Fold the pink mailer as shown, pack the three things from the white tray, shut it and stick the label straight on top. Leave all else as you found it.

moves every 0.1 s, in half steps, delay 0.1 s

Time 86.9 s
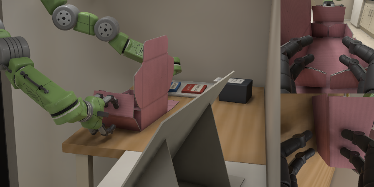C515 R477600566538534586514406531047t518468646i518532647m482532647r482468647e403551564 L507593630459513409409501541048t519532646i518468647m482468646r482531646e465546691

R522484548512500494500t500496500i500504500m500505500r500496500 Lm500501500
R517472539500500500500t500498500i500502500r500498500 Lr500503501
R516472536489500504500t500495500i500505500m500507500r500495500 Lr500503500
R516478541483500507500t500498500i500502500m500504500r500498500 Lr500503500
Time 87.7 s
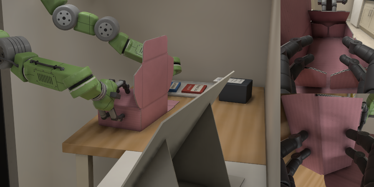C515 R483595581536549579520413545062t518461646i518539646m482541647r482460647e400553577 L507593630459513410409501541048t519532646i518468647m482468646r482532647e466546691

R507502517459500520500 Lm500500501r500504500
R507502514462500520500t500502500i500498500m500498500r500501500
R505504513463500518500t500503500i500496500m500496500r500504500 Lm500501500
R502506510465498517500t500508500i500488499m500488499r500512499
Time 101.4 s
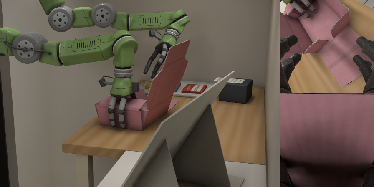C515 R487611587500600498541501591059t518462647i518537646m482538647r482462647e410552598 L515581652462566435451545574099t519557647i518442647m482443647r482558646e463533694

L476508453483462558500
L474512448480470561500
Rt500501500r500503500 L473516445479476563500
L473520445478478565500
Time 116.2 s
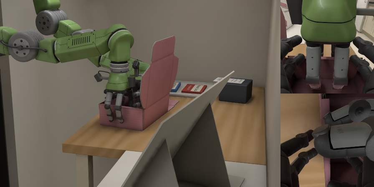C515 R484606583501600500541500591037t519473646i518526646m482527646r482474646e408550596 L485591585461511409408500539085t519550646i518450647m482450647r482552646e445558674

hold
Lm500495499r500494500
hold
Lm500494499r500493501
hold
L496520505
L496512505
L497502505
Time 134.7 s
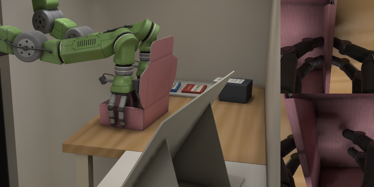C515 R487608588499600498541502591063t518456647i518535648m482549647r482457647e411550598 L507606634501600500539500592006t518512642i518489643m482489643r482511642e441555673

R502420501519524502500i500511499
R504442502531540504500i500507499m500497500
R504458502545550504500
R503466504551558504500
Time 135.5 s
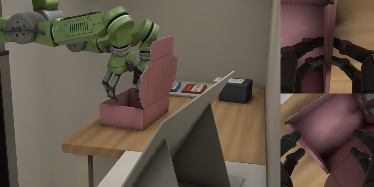C515 R488585591508589546584469544086t518449647i518551647m482551647r482449647e411535588 L507606634501600500539500592006t518512642i518490643m482489643r482511642e441555673

R508494520566554511500e476532480
R512500526569548513500e481532484 Li500522487m500523487r500483494
R515510534573540515500e491540487 Le502502501
R520516543575532516500
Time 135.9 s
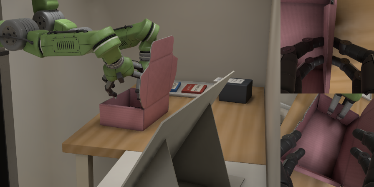C515 R490583595526562575595470492086t518449647i518551647m482551647r482449647e406540584 L507606634501600500539500592006t518512642i518490643m482489643r482511642e441556673

R522520551575524516500
R526520561565520513500
R531520575545514508500
R536518588525508503500
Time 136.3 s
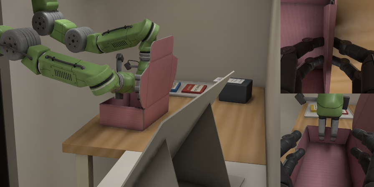C515 R495585606536522590593494464086t518449647i518551647m482551647r482449647e407548583 L507606634501600500539500592006t518512642i518490642m482489642r482511642e441555673

R540516597511504501500
R539516594
R535514581 L499512502
R525514559
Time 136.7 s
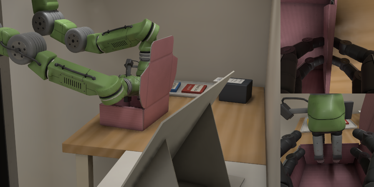C515 R503588625539512591592501460086t518449647i518551647m482551647r482449647e410551589 L507606634501600500539500592006t518512642i518490642m482489642r482511642e441555673

R512516530 L499508502
R502518510 L499506502
R499518502 L499504502
R497520501 Lt500494498i500514493m500515493r500490497
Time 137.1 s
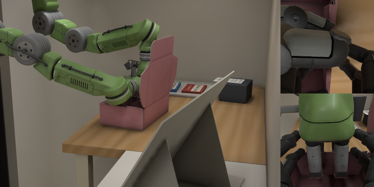C515 R506591632540512591592500460086t518449647i518551647m482551647r482449647e413552592 L507606634501600500539500592006t518512642i518490642m482490642r482511642e441555673

R496524503r500502500 L500502500t500499500i500503499m500503499r500498500
R496526503 Lt500501500i500499500m500499500r500501500
R494528504m500503500r500504500 Lt500501500i500499500m500499500r500501500
R494530504m500504500 Lt500499499i500500499m500500499r500499499
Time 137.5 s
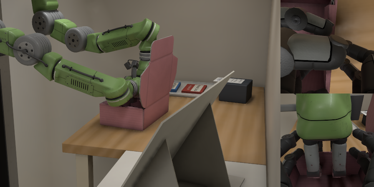C515 R507591632540511591592500460086t518449647i518551647m482548647r482446646e414552592 L507606634501600500539500592008t518513643i518489643m482489643r482513643e441555673

Rr500505500 Lt500500499i500499500m500500499r500499500
R494528504m500505500r500506500 Lt500505500i500494500m500494500r500505500
R492528503m500506500 Lt500511502i500489502m500488502r500510502
R493528501r500507501 Lt500512503i500489503m500488503r500513503
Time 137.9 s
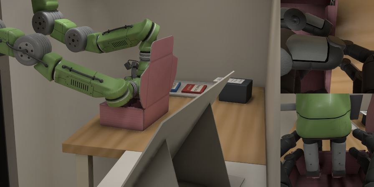C515 R507591632540511591591500460086t518449647i518551647m482548647r482446646e414553592 L507606634500600500539500592012t518515642i518487643m482487642r482514643e441555673

Rm500506500 Lt500507503i500491503m500491503r500509503
R494528499r500508501
Rm500507500 Li500497501
R494528499 Lt500500501m500499501
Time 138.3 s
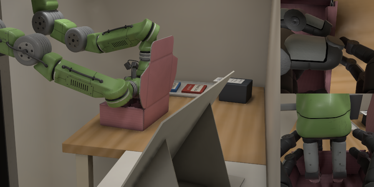C515 R506591632540510591592500460086t518449647i518551647m482549647r482447646e414553592 L507606634500600499539500592034t518526646i518476646m482475646r482526646e441555673

Rm500508499r500509500 Lm500499501
Li500499500
Rm500508499r500509500
Rm500508499r500509500
Rr500510500
Rm500509499
hold
Rr500510500
Rm500509499
Rr500511501
L504502500
Rm500510499
Rr500511500 L504504500
Rr500512500
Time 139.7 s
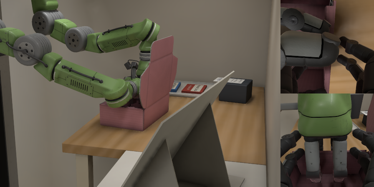C515 R506591632540510591592500460086t518449647i518551647m482550647r482448647e414553591 L507606634500600499539500592036t518526647i518474646m482474647r482526646e441555673

hold
hold
R496520498
R495508497e488508501
R495498496e486510502
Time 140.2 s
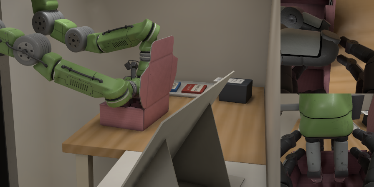C515 R506591632539511591592500460086t518449647i518551647m482551647r482450647e414553592 L507607634500600499539500592036t518526647i518474646m482474647r482526646e441555673

R496486494497500501500e486506502
R495486496m500505499r500501500e491502500
R494490499m500496500r500493500e496500500
Rm500493501r500491500
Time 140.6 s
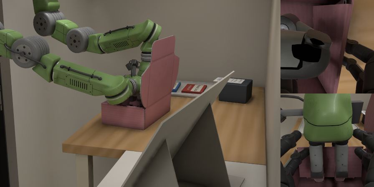C515 R506589631539512591592501460086t518449647i518551647m482559646r482459647e411554592 L508607634500600500539500592036t518526647i518474646m482473647r482526646e441555673

R496498503m500493501r500492500 L497498501
Rm500495501 Lm500500499
hold
Lt500500499
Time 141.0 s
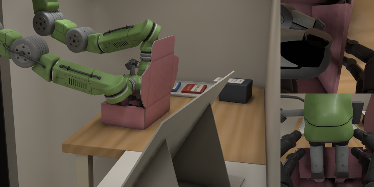C515 R505589631539512591592500460086t518449647i518551647m482552647r482450647e410554592 L508607634500600499539500592036t518526647i518474646m482473647r482526646e441555673

R497498501 Lt500501500
hold
hold
Lt500499500m500501500
R497500501
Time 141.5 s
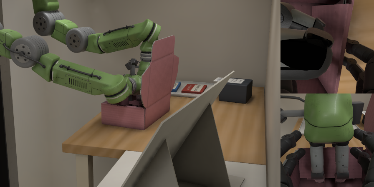C515 R505589631539512591592500460086t518449647i518551647m482551647r482450647e410554592 L508607634500600499539500592037t518527647i518474646m482473646r482526646e441555673

Lt500495500i500504500m500503500r500496500
L499500502500502500500t500495500i500500501m500499500
Lt501500500i500499500r500496500
Lt500498499i500505499m500503500
Lt500495498i500512497m500510498r500494498
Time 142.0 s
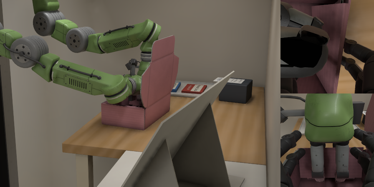C515 R505589631539512591592500460086t518449647i518551647m482551647r482450647e410554592 L508607634500600500540500592034t518524647i518473647m482473646r482524646e441555673

Lt500490497i500515496m500515496r500488496
Li500511496
L497498501t500492498i500508498m500509498r500489497
Lt500494499i500506499
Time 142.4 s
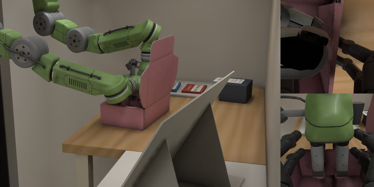C515 R505589631539512591592500460086t518449647i518551647m482551647r482450647e410554592 L508607634500600500540500592016t519517644i518484644m482484644r482516644e441555673

Lm500505499r500494499
Lt500496500i500506499m500506499r500495499
Lt500496500i500506499m500507499r500494500
Lt500496499i500506498r500494499
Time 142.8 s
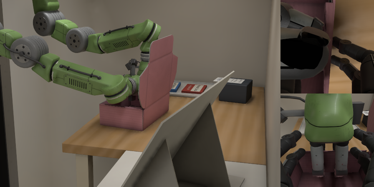C515 R505589631539512591592500460086t518449647i518551647m482551647r482450647e410554592 L508607634500600500540500592008t519512644i518488644m482487644r482512643e441555673

Lt500496499i500506498m500507498r500494499
Li500506498r500494498
hold
hold
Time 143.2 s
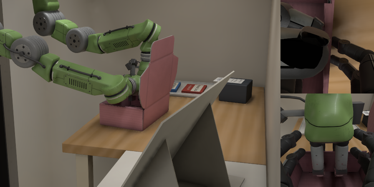C515 R505589631539512591592500460086t518449647i518551647m482551647r482450647e410554592 L508607634500600500540500592006t519511644i518489644m482488645r482510644e441555673

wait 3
L496496500
L493494501
hold
hold
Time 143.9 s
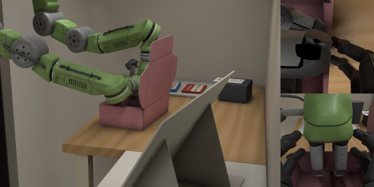C515 R505589631539512591592500460086t518449647i518551647m482551647r482450647e410554592 L507606634500600499540500592006t519511645i518489645m482489645r482510644e441555673

hold
R498504504e507488499 Lm500507497e502490501
R499508506500502500500e506490501 L499500502
R500510504e504502500 L499502502e503494499
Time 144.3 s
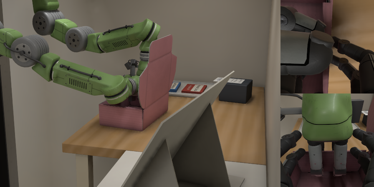C515 R506589631540512591592500460086t518449647i518551647m482551647r482450647e411554592 L507606634500600500540500592006t519511645i518489645m482489645r482510644e441555673

R496516503r500499500e503506499 L497502501e503504499
R497514501 L498498499
R497518501 L498498499
R495522502m500501499
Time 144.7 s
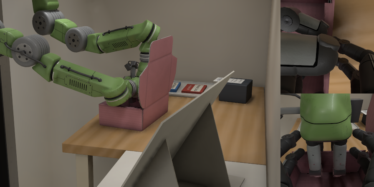C515 R506591632540512591591500459086t518449647i518551647m482549647r482448647e411553592 L507607634500600500540500592006t519511645i518489644m482489644r482511644e441555673

R495524502m500502499 L500500500t500496498m500506497
Rm500503499r500502500
hold
Rm500504500
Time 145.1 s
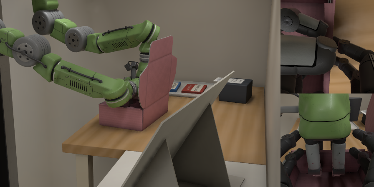C515 R506591631540511591591500460086t518449647i518551647m482549646r482447646e413553592 L507608634500600500540500592006t519511645i518489645m482489644r482511645e441555673

Rr500503500
Rm500504500
Rm500505500r500504500
hold
R494512504
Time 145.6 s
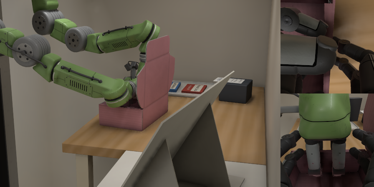C515 R506591631540511591591500459086t518449647i518551647m482549646r482448646e413553592 L507608634500600500540500592006t519511645i518489645m482489644r482511644e441555673

R495504502m500506500
R494496499r500504501
R495488497
Rr500500501
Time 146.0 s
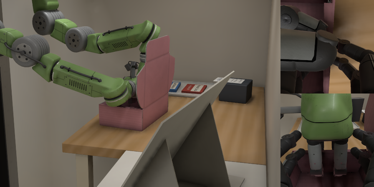C515 R506591631540512591591500460086t518449647i518551647m482553647r482450646e411554592 L507608634500600499540501592005t519511644i518489645m482489644r482510644e441555673

R496492498m500498500r500498500 Lm500507497
R496496500m500497501
Rm500496501
R496498498m500498500 Lt500495498i500508497m500510496r500492497
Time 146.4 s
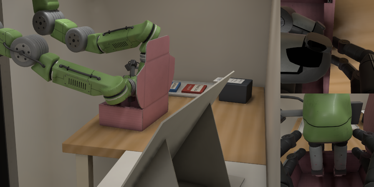C515 R505590631540512591591500459086t518449647i518551647m482553647r482450647e410553592 L507608634500600500540500592005t519511644i518489645m482489644r482510644e441555673

R491492478r500499500 Lt500489495i500516492m500517491r500484492
R479486455 L497498501t500488495i500517492m500519491r500483492
R466482433503500499500 L490498502i500517492r500483492
R456482419 L484498506500498500500m500519491
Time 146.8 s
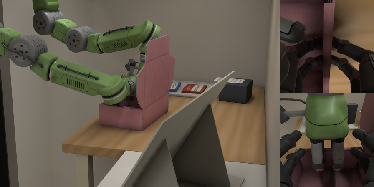C515 R504588626540513591591500459086t518449647i518551647m482551647r482449647e409553590 L507608634500600500540501592004t519510644i518490644m482489644r482510644e441555673

R447486415503496499500 L481498507500496500500
R440492416501494498500 L481500507500496500500
R438496417500494500500 L484498506
R439498418500492500500t500497500i500503500m500503500r500497500 L484500506500496500500
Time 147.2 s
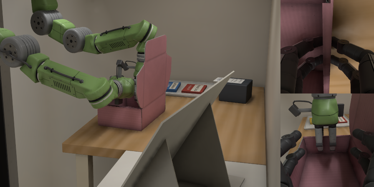C515 R493586608539511591592500461086t518449647i518551647m482551647r482449647e404552584 L504607635500600499538500592004t519509644i518489644m482490644r482510644e438556674

R445500416t500491500i500509500m500509500r500491500 L482498505
R450502414t500488500i500513500m500512500r500487500 L481498507500498500500
R461504424t500490500m500510500 L481500507500498500500
R473502441 L484500506500496500500
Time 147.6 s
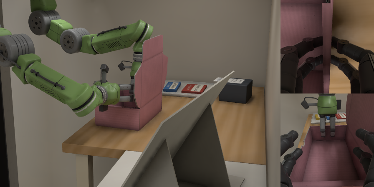C515 R482586590537511592593500463101t518441647i518559647m482559647r482441647e402551576 L500608636500600500536500593004t519509644i518489644m482490644r482510644e435557676

R484500468500498500500
L496498503
L498498504
hold
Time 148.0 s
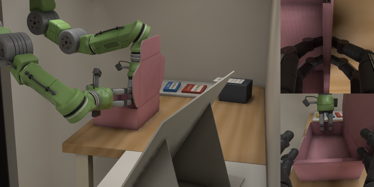C515 R479586581536510593593500464112t518435647i518564647m482564647r482436647e403549571 L499608637500600500534500594004t519510644i518489644m482490644r482510644e433557677

R499498502
hold
B503500502
B513499509
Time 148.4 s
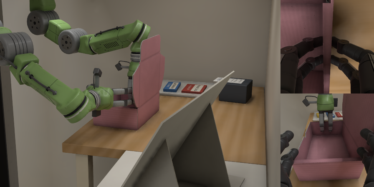C515 R479586581536511593593500464112t518435647i518564647m482564647r482436647e403549571 L498608637500600500534500594004t519510644i518489644m482490644r482510644e433557677

B526499517
B535498524
B538498525
B535498523
